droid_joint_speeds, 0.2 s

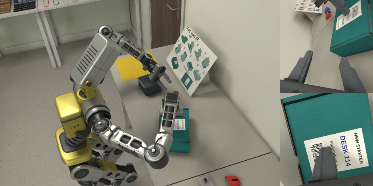R joints 103 64 -88 116 -77 85 -8, 408 -219 101, 13 22 -97, 87 -48 0, 0. L joints 128 28 -140 101 -131 -32 -9, 485 -21 166, 16 -94 -30, -40 22 -89, 50. Torso joints 263. Base. Camera -75 -1067 1187, 26 69 -67, 91 -40 -6

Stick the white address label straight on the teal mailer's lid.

[-0.10, 0.09, -0.01, 0.41, -0.11, -0.14, 0.31, 1.00, -0.01, -0.01, 0.00, -0.01, 0.00, 0.00, 0.00, 0.55, 0.001, 0.000, 0.000, 0.00]
